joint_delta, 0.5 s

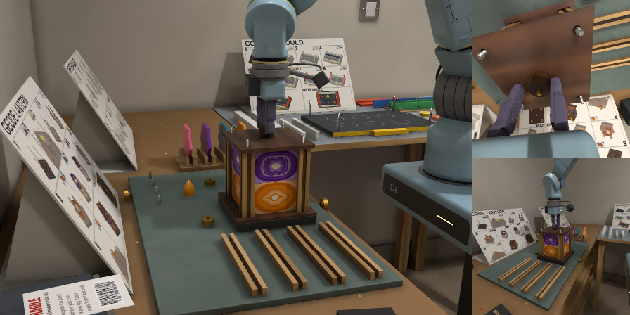R joints -23 24 -25 112 -1 54 -23, 508 35 188, 0 0 -100, 0 100 0, 38. Torso joints 530. Base. Camera 806 905 406, -25 -92 -29, -97 26 0

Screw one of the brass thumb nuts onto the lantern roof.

R558493565435433569265500 B500500500
